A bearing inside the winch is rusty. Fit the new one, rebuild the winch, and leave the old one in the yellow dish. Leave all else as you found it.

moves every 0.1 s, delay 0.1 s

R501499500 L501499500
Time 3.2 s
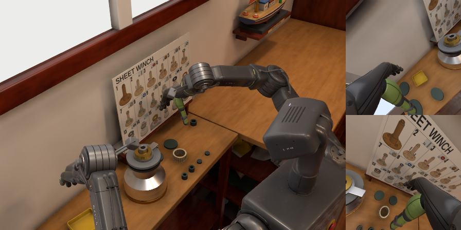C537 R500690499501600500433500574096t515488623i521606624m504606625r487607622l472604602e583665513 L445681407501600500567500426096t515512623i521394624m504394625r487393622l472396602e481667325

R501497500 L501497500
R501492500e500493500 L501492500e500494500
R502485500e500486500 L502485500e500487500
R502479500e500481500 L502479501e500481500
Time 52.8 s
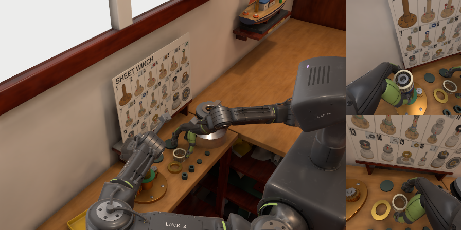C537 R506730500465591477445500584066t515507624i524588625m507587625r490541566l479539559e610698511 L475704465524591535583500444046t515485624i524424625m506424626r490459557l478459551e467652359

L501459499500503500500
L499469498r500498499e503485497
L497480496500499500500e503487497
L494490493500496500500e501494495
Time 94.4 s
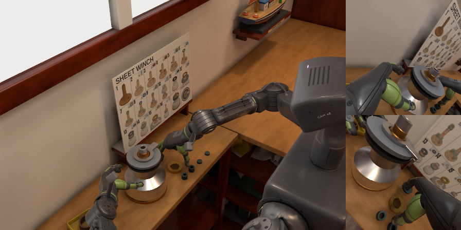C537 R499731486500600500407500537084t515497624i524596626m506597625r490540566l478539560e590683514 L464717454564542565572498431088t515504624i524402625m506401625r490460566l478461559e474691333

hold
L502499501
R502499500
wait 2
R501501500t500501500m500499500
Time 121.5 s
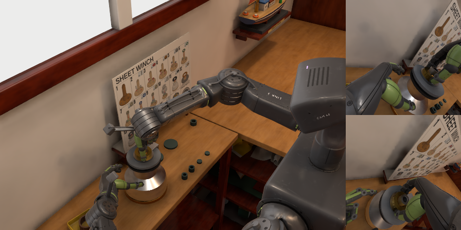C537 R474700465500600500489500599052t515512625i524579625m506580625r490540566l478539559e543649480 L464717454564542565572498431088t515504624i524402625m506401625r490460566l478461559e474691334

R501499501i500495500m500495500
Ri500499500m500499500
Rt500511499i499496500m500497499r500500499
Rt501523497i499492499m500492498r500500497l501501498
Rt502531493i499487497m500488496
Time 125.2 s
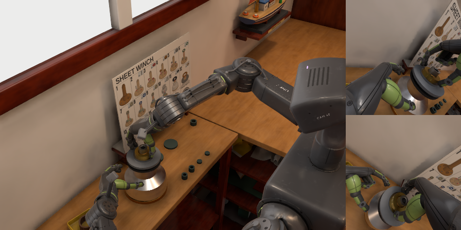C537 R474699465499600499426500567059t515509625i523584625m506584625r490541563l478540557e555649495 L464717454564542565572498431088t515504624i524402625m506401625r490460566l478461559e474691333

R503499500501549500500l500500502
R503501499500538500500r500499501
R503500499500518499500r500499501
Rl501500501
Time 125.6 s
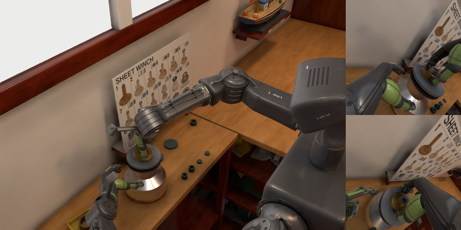C537 R474700465499600500485500599059t515510625i523583625m506584625r490541565l478539559e543649481 L464717454564542565572498431088t515504624i524402625m506401625r490460566l478461559e474691333

hold
hold
hold
hold
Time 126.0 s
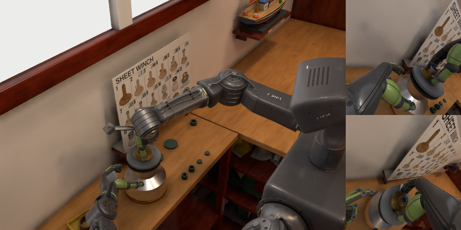C537 R474700465500600500489500599059t515510625i523583625m506584625r490540566l479539560e543650480 L464717454564542565572498431088t515504624i524402625m506401625r490460566l478461559e474691334

R501500499
hold
R501500500
hold
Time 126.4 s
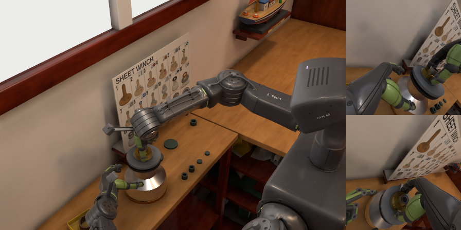C537 R474700465500600500489500599059t515510625i523583625m506584625r490540566l479539560e543650480 L464717454564542565572498431088t515504624i524402625m506401625r490460566l478461559e474691334

hold
Rt500505500i500495500m501495500
hold
Ri500495500m500495500
Rt500499500i500495500m500495500
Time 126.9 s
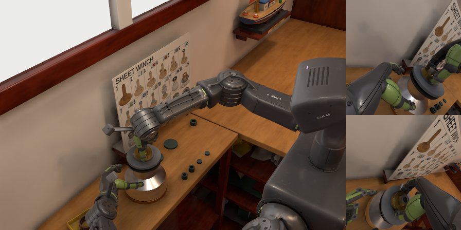C537 R474700465500600500489500599051t515513625i523579625m507579625r490540566l479539560e542650479 L464717454564542565572498431088t515504624i524402625m506401625r490460566l478461559e474691334

Ri500495500m500495500
Rt500505500i500498500m500498500
Rt501518498i500494499m500495499r500500498l500500498
R502499499500498501500t502529494i499490498m499490497r500500497
R501499500500491501500t502530493i499487497m499488496r500500497l501500497e504496506
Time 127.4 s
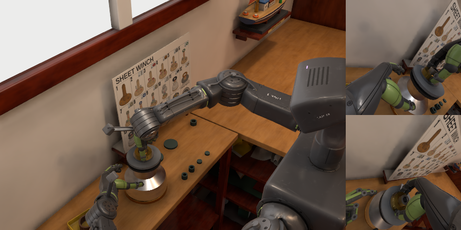C537 R474700465500600500489500599048t515514625i524576626m506577625r490540566l479539559e542650479 L464717454564542565572498431088t515504624i524402625m506401625r490460566l478461559e474691334

R501499501499483500500t502530493i499483497m500485496r500500497
R500498502499474500500r500500497l501500498
R500498502500466500500m500485496r500500497l500500498
R500498501500461500500i498485497r500500497l500500498e521497527
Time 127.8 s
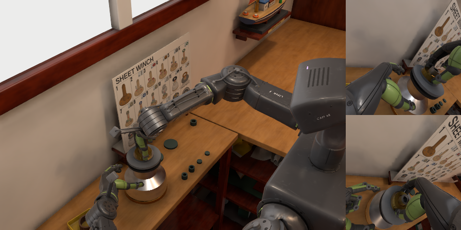C537 R474700465500600500465500594046t514515625i524575625m506576625r490540562l479539556e546648485 L464717454564542565572498431088t515504624i524402625m506401625r490460566l478461559e474691333

R499498501499458500500
R499499501499456500500t503531492r500501497l500501498
R500499501500455500500
R500499501500454499500e523509522
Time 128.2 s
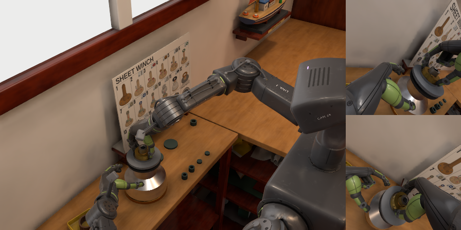C537 R474700464500600500417500555046t515514625i523575625m506575625r490540559l479540554e557649497 L464717454564542565572498431088t515504624i524402625m506401625r490460566l478461559e474691334

R500499501499454499500m500488496r499501499l500501498
R500499501499457500500
R500499500499460500500
R500499500499467500500t500532492m500489497r500501499l500501499
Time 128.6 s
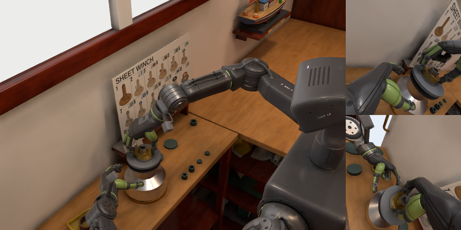C537 R474699464500600500400500491046t517514625i523575625m506574625r490541557l478541551e564654505 L464717454564542565572498431088t515504624i524402625m506401625r490460566l478461559e474691334

R500499500499475500500
R500499500499486500500
hold
hold
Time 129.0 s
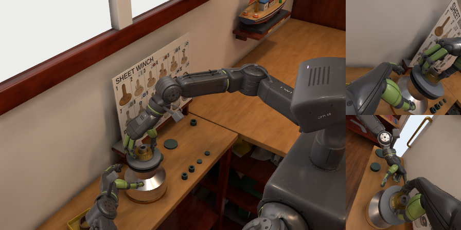C537 R474699464500600500411499455046t517514625i523575625m506574625r490542556l478542551e564659505 L464717454564542565572498431088t515504624i524402625m506401625r490460566l478461559e474691334

R500499501500504499500
R500499501500508500500
R500499501500509500500e501491500
R499499501500510500500
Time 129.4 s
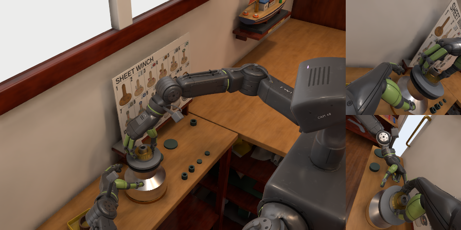C537 R474699464500600499409499459046t516514625i524574625m506575625r490542556l478542551e565659505 L464717454564542565572498431088t515504624i524402625m506401625r490460566l478461559e474691334

R499499501501510500500t500532492r500501500
R499499501501510500500
R499499501500510500500
R499499502500510500500
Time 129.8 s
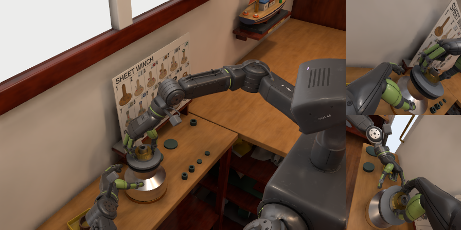C537 R474699464500600500404500472046t515514625i524574625m506575625r490543556l478542551e565655505 L464717454564542565572498431088t515504624i524402625m506401625r490460566l478461559e474692333

R499499502500510500500
R499499502500510500500
R499499502500510500500
R499499502501510500500
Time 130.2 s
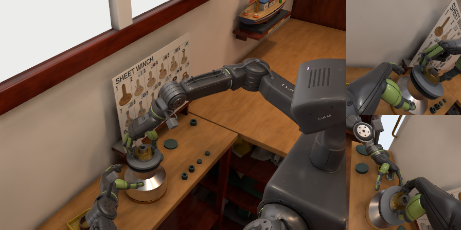C537 R474699464500600499401500486046t515514624i524574625m506574625r490543556l478542551e565654505 L464717454564542565572498431088t515504624i524402625m506401625r490460566l478461559e474692334

R499498502501510500500
R499498502500510500500
R499499502500510500500
R500499502500510500500
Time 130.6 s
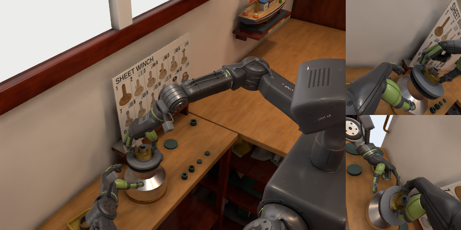C537 R474699464500600499400500499046t515513624i524574625m506574625r490543556l478542551e564652504 L464717454564542565572498431088t515504624i524402625m506401625r490460566l478461559e474692334

R500498502500510500500
R499498502501510500500
R499498502501510500500
R500498502500510500500
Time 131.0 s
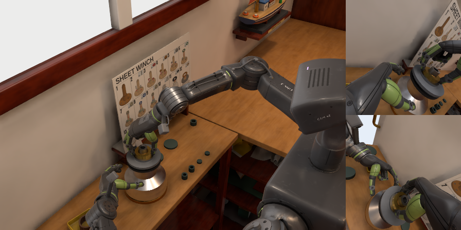C537 R474700464500600500401500513046t514513624i524574625m506574625r490543556l478542551e563651503 L464717454564542565572498431088t515504624i524402625m506401625r490460566l478461559e474692334

R500498502500510500500
R500498502500510500500
R500498502500510501500
R500498502500510501500e495494495
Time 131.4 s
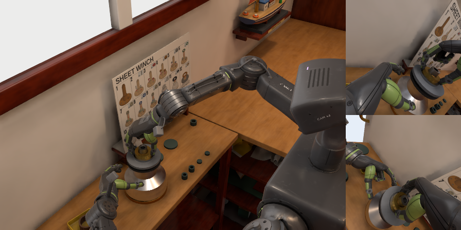C537 R474700464500600499404500527046t514513624i524574625m506575625r490543556l478542551e561650502 L464717454564542565572498431088t515504624i524402625m506401625r490460566l478461559e474692333

R500498502500510500500
R500498502501511500500
R500498502501510500500t504532492
R500498502500510500500
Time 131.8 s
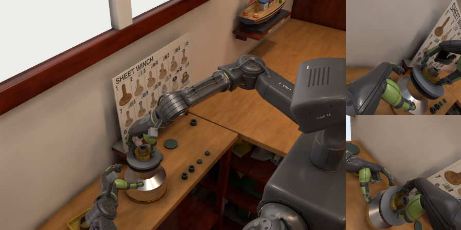C537 R474700464500600500408500540046t513514624i524574625m506575625r490543556l478542551e560649500 L464717454564542565572498431088t515504624i524402625m506401625r490460566l478461559e474691334

R500498502500510500500
R500498502500510500500
R500498502500510500500
R500498502500510501500
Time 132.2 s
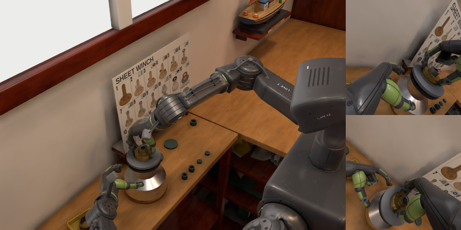C537 R474700464500600500415500552046t514513624i524574625m506575625r490543556l478542551e557648498 L464717454564542565572498431088t515504624i524402625m506401625r490460566l478461559e474691334

R501498502500510501500
R501498501500510500500
R500498501500511500500
R501498501500510500500t505532493
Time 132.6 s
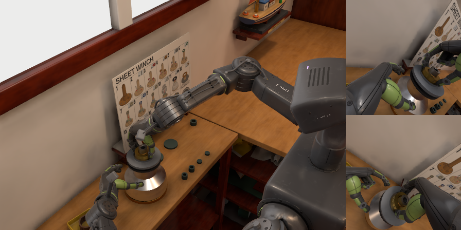C537 R474700464500600500423500563046t514514624i524574625m506575625r490543556l478542551e555648496 L464717454564542565572498431088t515504624i524402625m506401625r490460566l478461559e474691334

R501498501501510500500
R501498501500510500500
R501498501500510500500e494496492
R501498501500510500500
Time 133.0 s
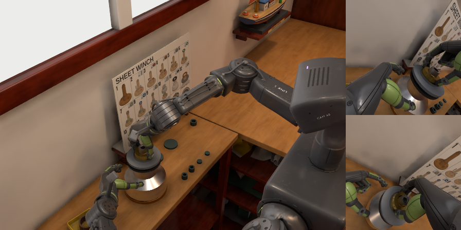C537 R474700464500600500433500574046t515514624i524574625m506575625r490543556l478542551e553648493 L464717454564542565572498431088t515504624i524402625m506401625r490460566l478461559e474691334

R501498501500510501500
R501498500500510501500
R501498500500510500500
R501499500500509500500
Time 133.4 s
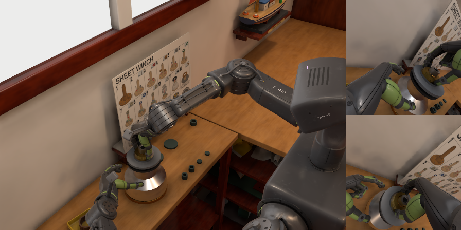C537 R474700465500600500444500583046t515514624i524574625m506575625r490543556l478542551e550647490 L464717454564542565572498431088t515504624i524402625m506401625r490460566l478461559e474691333

R501499500500509500500
R501498500500509500500
R501498500500507500500
R501499500500504500500
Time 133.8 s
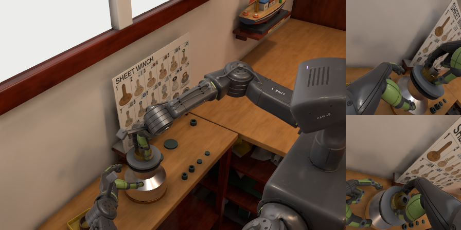C537 R474700465500600500456500590046t515514624i524574625m506575625r490543556l478542551e548647487 L464717454564542565572498431088t515504624i524402625m506401625r490460566l478461559e474691334

R501499500500503500500
R501499500500503501500
R501499500500503501500
R501499500500504500500
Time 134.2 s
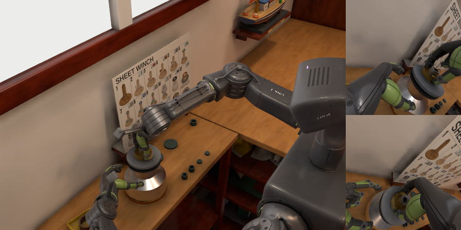C537 R474700465500600500461500592046t514514624i523574625m506575625r490543556l478542551e547647486 L464717454564542565572498431088t515504624i524402625m506401625r490460566l478461559e474691334

R501499500500506500500
R501499500500507500500
R502499500500505500500
hold
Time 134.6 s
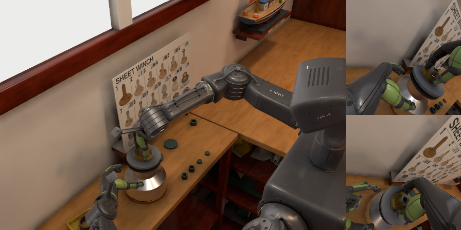C537 R474700465500600500469500595046t514514624i524574625m506575625r490543556l478542551e546648484 L464717454564542565572498431088t515504624i524402625m506401625r490460566l478461559e474691334

hold
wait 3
R501499501
Rt505532493i498485497m500487497
hold
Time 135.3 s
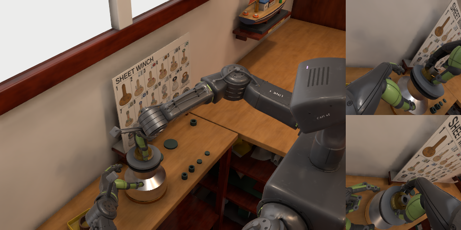C537 R474700465500600500470500595046t515514624i524575625m506575625r490543556l478542551e546648484 L464717454564542565572498431088t515504624i524402625m506401625r490460566l478461559e474691334

hold
R501498501500491500500
R501498501500480500500e511494514
R500498501500470500500
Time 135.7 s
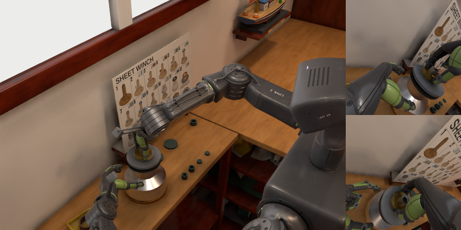C537 R474700465500600500461500592046t516514625i523575625m506575625r490543556l478542551e546648485 L464717454564542565572498431088t515504624i524402625m506401625r490460566l478461559e474691334

R500498501499462500500
R499498501499457500500
R499498501500454500500t501532492
R500498500500454500500e524508524
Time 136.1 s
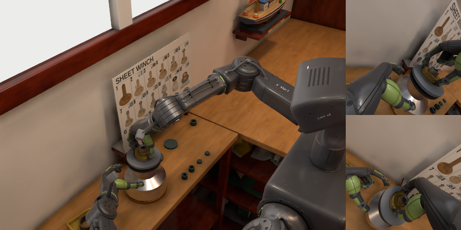C537 R474700465501600500417501555046t518513625i523574625m506574625r490543556l478542551e555648496 L464717454564542565572498431088t515504624i524402625m506401625r490460566l478461559e474691334

R500498500499454500500
R500499500499455500500
R501499500499457500500
R501499500499460500500t499532492i499486497m500489497
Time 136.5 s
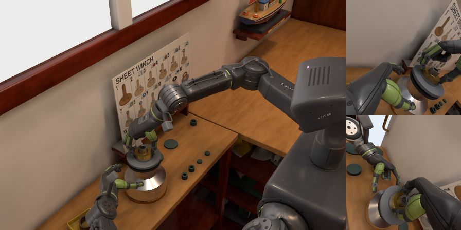C537 R474699464501600500400501491046t518514625i523575625m506574625r490543556l478542551e564652504 L464717454564542565572498431088t515504624i524402625m506401625r490460566l478461559e474691334

R501499500499463500500
R501498500499470500500
R501498500499477500500e492507494 Le500501501
R501498500500486500500
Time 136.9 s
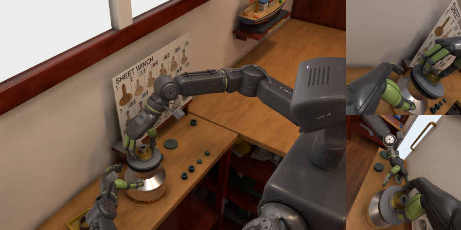C537 R474699464500600499417500445046t517514625i523575625m506574625r490543556l478542551e564659505 L464717454564542565572498431088t515504624i524402625m506401625r490460566l478461559e474691334

hold
Rt498532492
hold
Rt498527494i499488497m500491497
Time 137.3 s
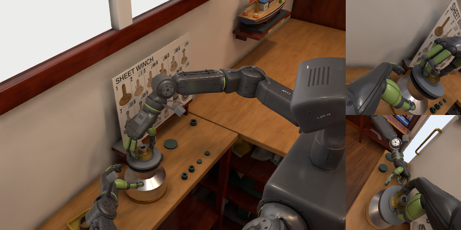C537 R474699464500600500421500438046t517514625i523575625m506574625r490543556l478542551e563660504 L464717454564542565572498431088t515504624i524402625m506401625r490460566l478461559e474691333

Rt499511499i499495499m500496499
R501499501500501499500t501499500i500501500m500501500
R501499500500502499500t501497500i500503500m500502500
R501499500501503500500t501496500i500504500m500504500
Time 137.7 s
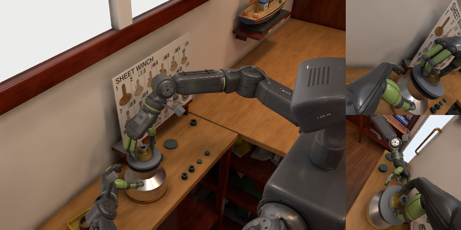C537 R474699464500600499421500439049t517512625i524576625m506576625r490543556l478542551e563660504 L464717454564542565572498431088t515504624i524402625m506401625r490460566l478461559e474691333

R501498501501515500500t499495499i500507500m500508500r500498503l500498503
R501498501501531500500t498497499m500508500r500497504l500499503
R501498501501539501500t498500500m500504500r500498506l501498506
R502499501500541501500t499502500i500501500l501499504e500490499
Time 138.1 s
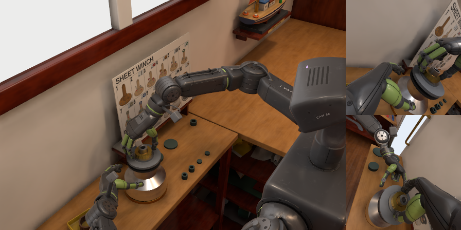C537 R474699464501600500406501467061t516507624i524583625m506584625r490540559l478541553e564656505 L464717454564542565572498431088t515504624i524402625m506401625r490460566l478461559e474691333

R501499500500543501500l500500503
R500499500500546501500t499502500r500500502l500500502
R501498501501547501500r500500502
R502499500501546501500r500500502
